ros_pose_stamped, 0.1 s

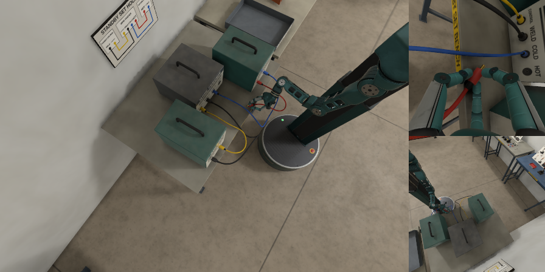R 310 -361 821, 68 -44 -58, -22 -89 41, 22, tips 0 -18 153, 17 10 153, -17 10 153. Base. Camera 909 -59 2102, -16 -24 -96, -79 61 -3
pose: {position: {x: 0.3100, y: -0.3612, z: 0.8208}, orientation: {x: 0.890, y: -0.022, z: 0.388, w: 0.238}}
gripper: {position: 0.0215}
thumb: {thumb_x: 0.0000, thumb_y: -0.0182, thumb_z: 0.1530}
index: {index_x: 0.0167, index_y: 0.0097, index_z: 0.1529}
middle: {middle_x: -0.0171, middle_y: 0.0099, middle_z: 0.1532}
base: {forward: 0.0000, left: 0.0000, turn_left: 0.000}

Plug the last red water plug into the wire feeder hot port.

pose: {position: {x: 0.3100, y: -0.3612, z: 0.8167}, orientation: {x: 0.891, y: -0.023, z: 0.387, w: 0.237}}
gripper: {position: 0.0050}
thumb: {thumb_x: 0.0000, thumb_y: -0.0121, thumb_z: 0.1480}
index: {index_x: 0.0067, index_y: 0.0037, index_z: 0.1470}
middle: {middle_x: -0.0061, middle_y: 0.0039, middle_z: 0.1462}
